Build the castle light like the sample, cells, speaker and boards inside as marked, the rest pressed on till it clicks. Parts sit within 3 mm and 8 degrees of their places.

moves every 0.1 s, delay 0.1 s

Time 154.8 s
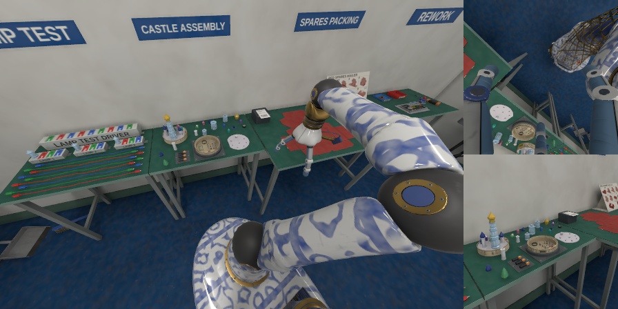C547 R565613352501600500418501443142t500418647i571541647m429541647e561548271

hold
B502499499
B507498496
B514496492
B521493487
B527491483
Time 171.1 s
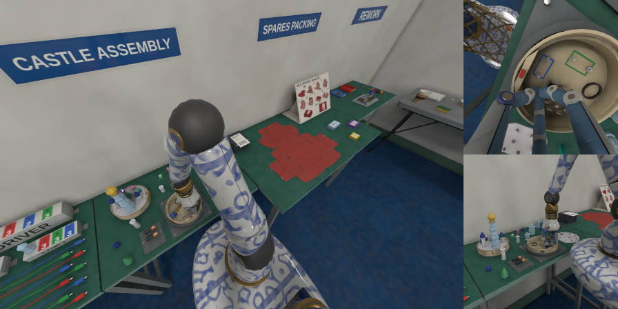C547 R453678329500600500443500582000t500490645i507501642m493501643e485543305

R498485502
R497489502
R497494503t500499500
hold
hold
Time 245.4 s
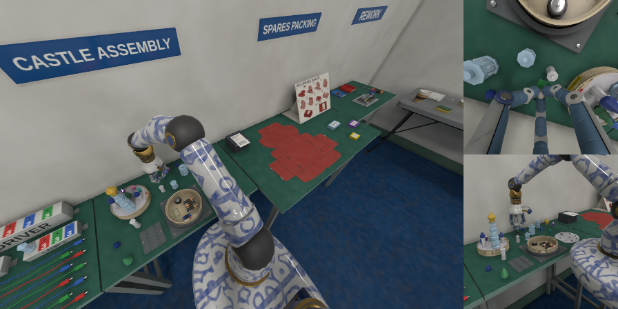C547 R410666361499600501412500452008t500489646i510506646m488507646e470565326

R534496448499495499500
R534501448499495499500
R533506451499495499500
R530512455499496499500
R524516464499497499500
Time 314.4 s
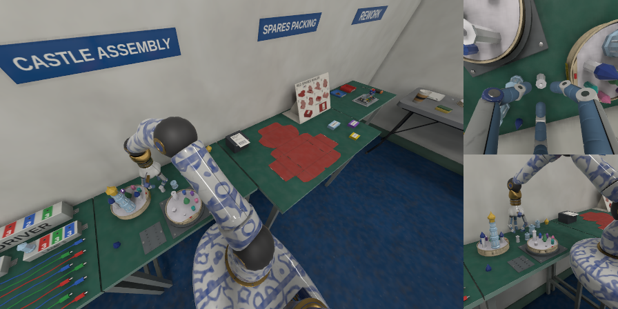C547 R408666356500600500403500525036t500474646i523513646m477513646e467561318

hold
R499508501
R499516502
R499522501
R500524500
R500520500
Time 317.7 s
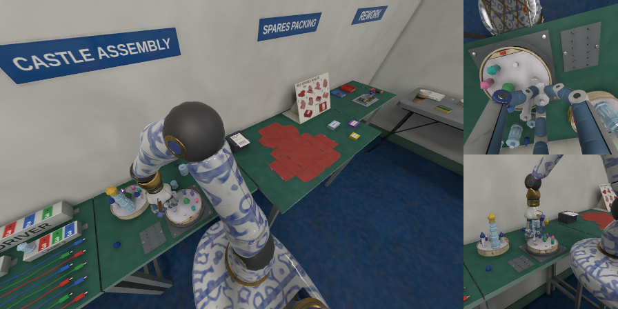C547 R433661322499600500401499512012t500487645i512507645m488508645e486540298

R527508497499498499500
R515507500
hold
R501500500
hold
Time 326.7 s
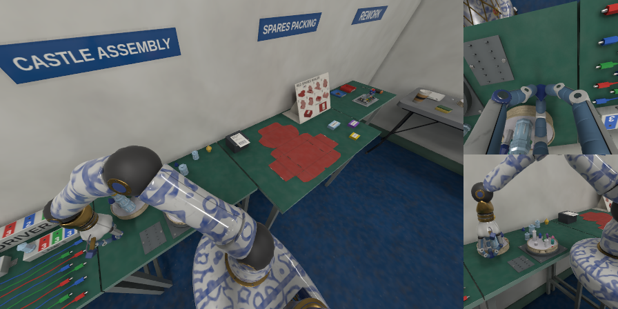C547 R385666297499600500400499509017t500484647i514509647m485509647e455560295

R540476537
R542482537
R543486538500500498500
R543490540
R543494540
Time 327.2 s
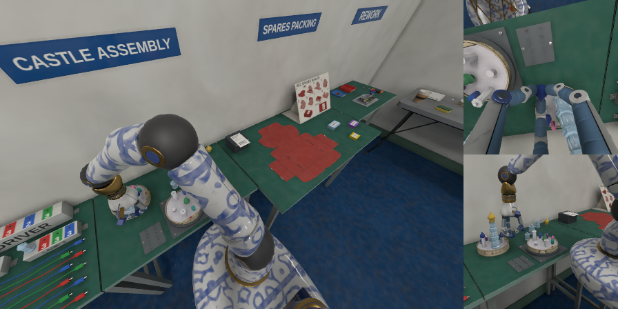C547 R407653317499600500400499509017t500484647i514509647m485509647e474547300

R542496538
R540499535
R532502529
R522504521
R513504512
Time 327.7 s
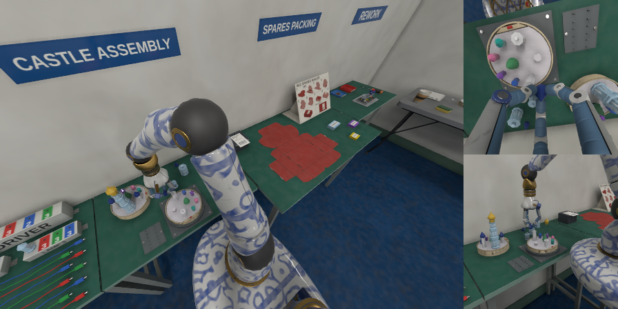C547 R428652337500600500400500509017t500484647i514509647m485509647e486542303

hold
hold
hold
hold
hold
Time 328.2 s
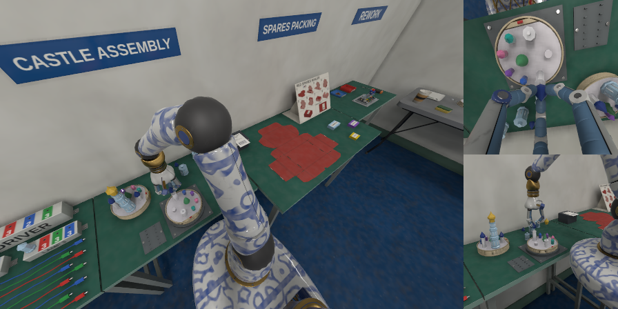C547 R432653340500600500400500509017t500484647i514509647m485509647e488542304

R501504500
R503508499
R502508500
R501507500
R500506500
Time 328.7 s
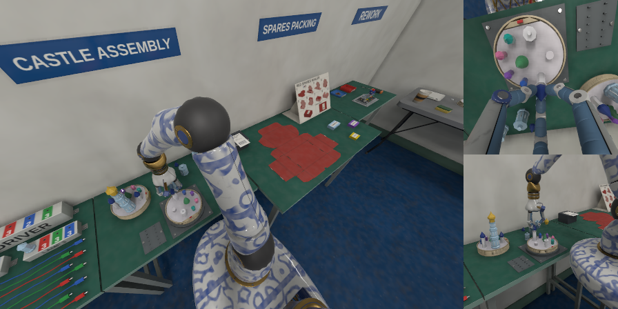C547 R432656340501600500400501509017t500484647i514509647m485509647e487543305

R500506500
R500505500
R500503500
hold
R500503500
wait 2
Rt500503499i496497499m504498499
Rt500501500i499500500m501500500
Rt500499500i501500500m499500500
Rt500498500i501501500m498501500
Rt500497500i502501500m498501500
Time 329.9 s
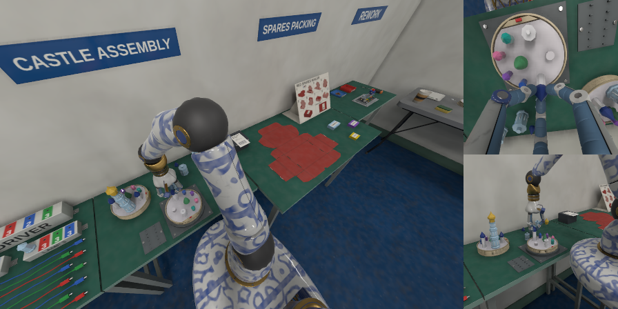C547 R432658340500600500400500509019t500483647i515509647m485509647e486543306

Rt500498500
Rm499501500
hold
R500498500
R500494500i500500499
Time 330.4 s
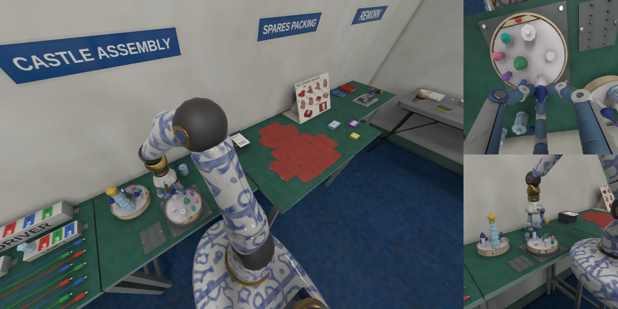C547 R432658340501600500400501509024t500481647i517510647m483510647e486543306

R500492500
Rm501499500
hold
hold
Rt500506500i497498501m505497500
hold
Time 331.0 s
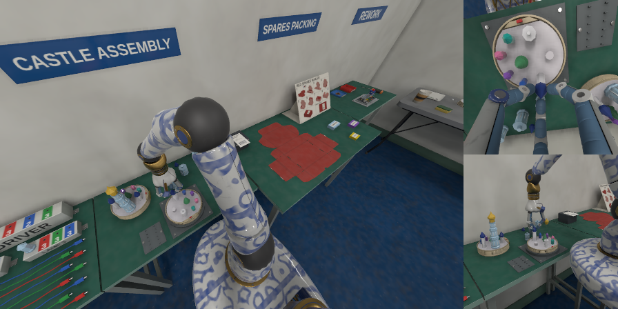C547 R432656339501600500400501509023t500481647i517510646m483510647e487543305

Rt500506500i496498500m505497500
Rt500506500i495497500m505497500
Rt500500499i495497500m501499500
Rt500502499i499499499m502499499
Rt500508496i492495495m509495495
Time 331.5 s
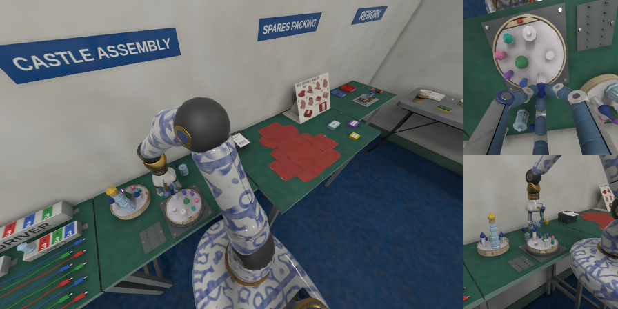C547 R432656340501600500400501509013t500486647i513508648m487507648e487543305

hold
R501501500i493496496
R500504500
R500506500t500506497
R500507500m508494496
R500510500
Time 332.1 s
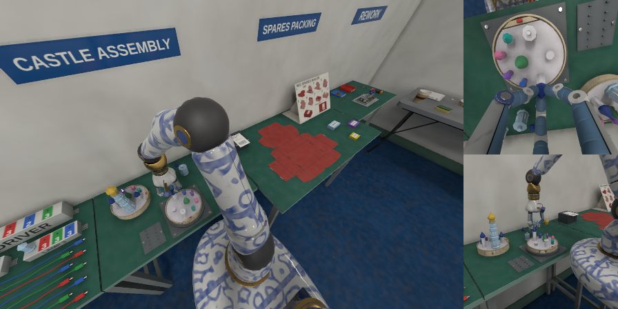C547 R432656340500600500400500509011t500488647i513507646m488507647e486543306

R500512500m508495496
R500513500
R500515499
R500516499
hold
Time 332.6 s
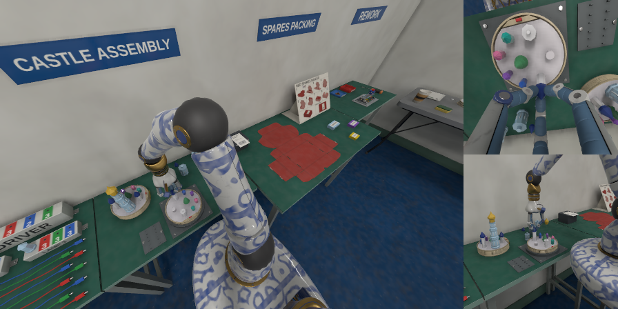C547 R432657340500600501400500509012t500487646i513507645m488507646e485543306

hold
R500509500t500504499i496498499m504498499
R500504500t500500501i499500500m501500500
R500501500t500499500i501500500m499500500
R500500500t500498500i502501500m498501500
Rt500497500i502501500m498501500
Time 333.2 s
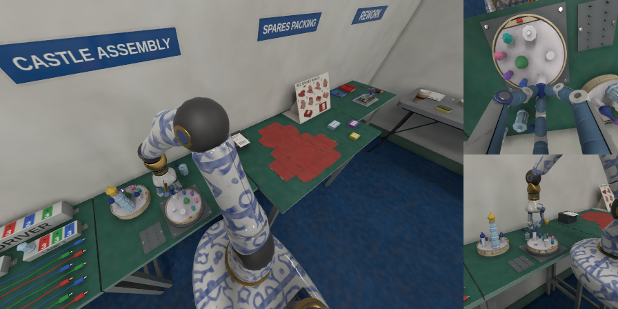C547 R432656340500600500400500509014t500486647i514508646m487507646e486543306

Rt500497500i503502500m497501500
Rt500496500i503502500m496502500
Rt500496500i502501500
hold
R500498500t500497500i502501501m498502500
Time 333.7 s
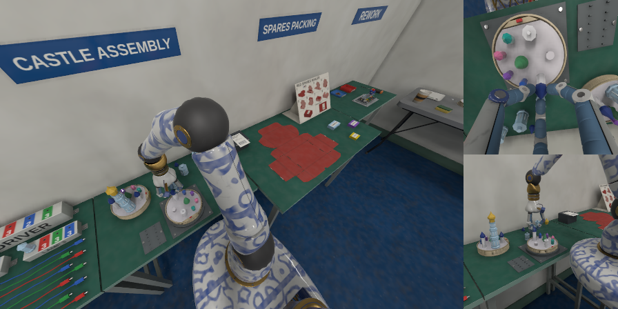C547 R432657340501600500400501509023t500480647i517510646m483510646e486543306

R500490500t500494500i505503501m495503500
R499481504500502500500
R494479522501509501500
R489483541501516501500i502501500
R486491552501523502500
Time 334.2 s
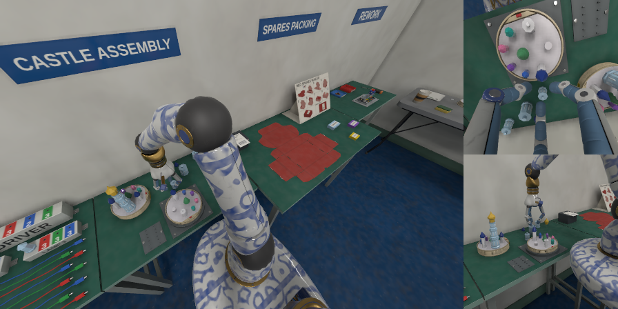C547 R431649347500600501402500519034t500475647i522512647m478512646e488542305

R485498556502527502500
R485503557502529503500
R484509557502530504500
R485515556503530504500
R485520554503529503500
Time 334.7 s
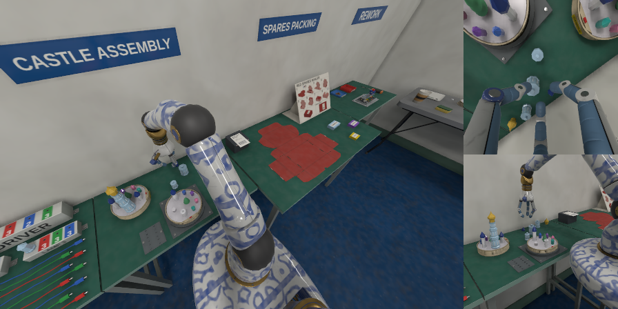C547 R423650377496600504425495566035t500474647i522513647m478513646e478554319

R486527546502525503500
R489532536502520504500
R493529523502514503500
R497522511501509502500
R498512504
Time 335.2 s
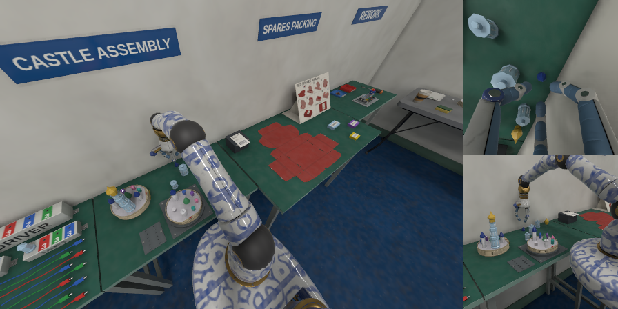C547 R417665397495600508456491589035t500474647i522513647m478513646e469573332

hold
hold
R500500499
hold
hold
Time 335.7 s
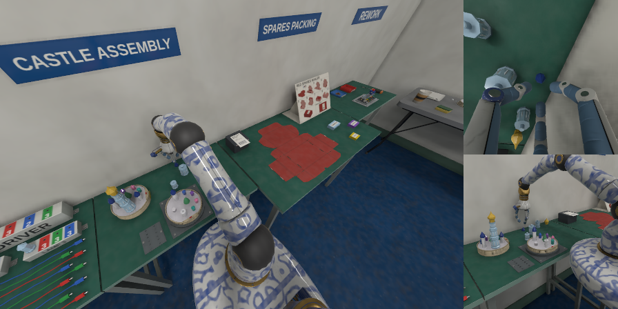C547 R417667398494599508457490590035t500474647i522513647m478513646e468574333

R499505502500501500500
R499512504
R498519504
R499523503
R500522502
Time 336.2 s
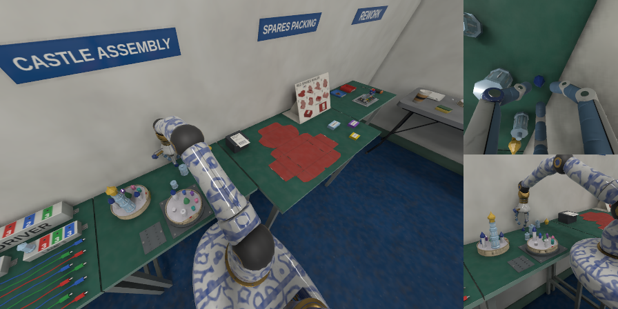C547 R416673399494599508458490590035t500474647i522513647m478513646e467578334

R500519501501500500500
R500515500
R500510500
R500505500
hold
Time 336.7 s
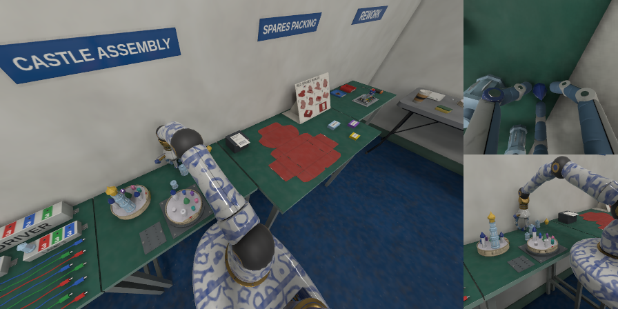C547 R416681399494599509458489590035t500474647i522513647m478513646e465583336

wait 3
Rt500506500i495497500m504498500
Rt500511500i490494500m509495500
Rt500512500i489494500m510494500
Rt500505500i493496500m509494500
Ri498499499m501500500
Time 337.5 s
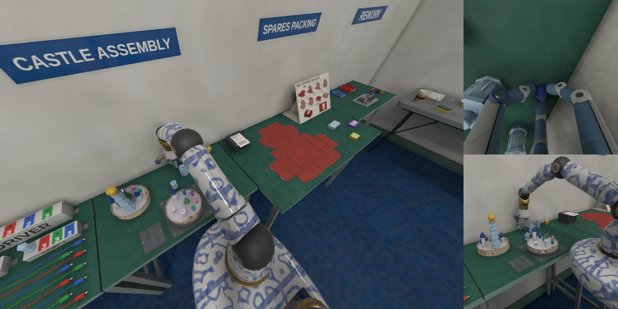C547 R416682399494599509458489590019t500483647i516509647m484509647e465583336

Rt500506497i492495495m507496496
R501496499
R502486498i492496496
R503473494
R506462487499500499500
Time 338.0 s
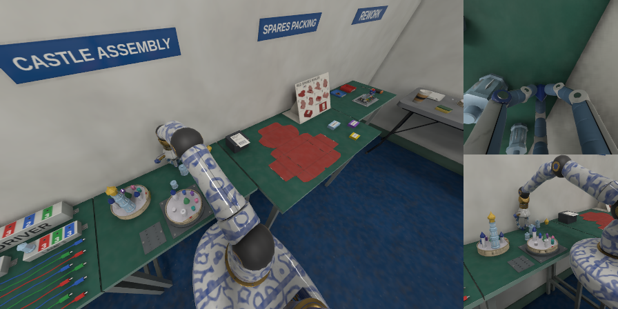C547 R416679399494599509458489590017t500484647i515508647m485508647e466581335

R509456478498500499500
R512456470498500499500m507497496
R515460462498500499500
R517466457498500498500
R518473453498500498500
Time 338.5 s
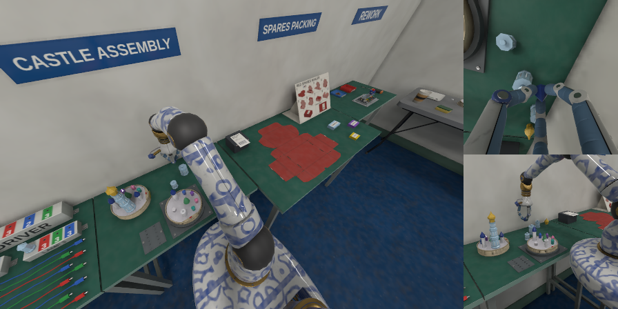C547 R422657386495600507458491590017t500485647i514508647m485509646e473561324

R519479450497500498500
R519484448497500498500
R520488447497500498500
R520493447
R520497447498500498500
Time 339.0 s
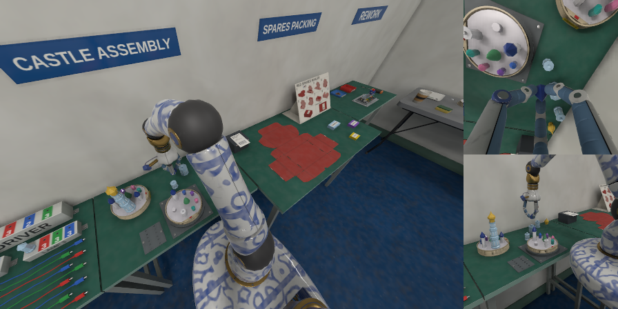C547 R432646358497600504458495591017t500485647i514508647m485509646e485543305

R520502446497500498500
R520508446497500498500
R519515451
R516521458498500499500
R511523470
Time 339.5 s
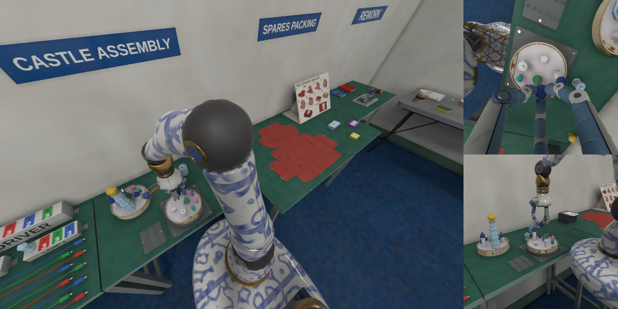C547 R443648329499600502458498591017t500485647i514508647m485509646e496536290

R506521485499500499500
R502514494499500499500
R501506498
hold
Ri492498497
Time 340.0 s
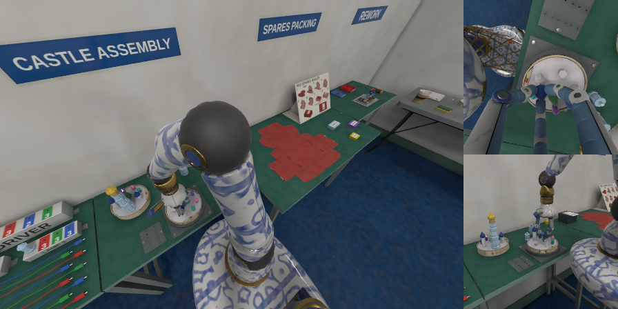C547 R446658320500600500458500591017t500485647i514508647m485509646e494536290

hold
hold
R500504498
R500508497
R500508498
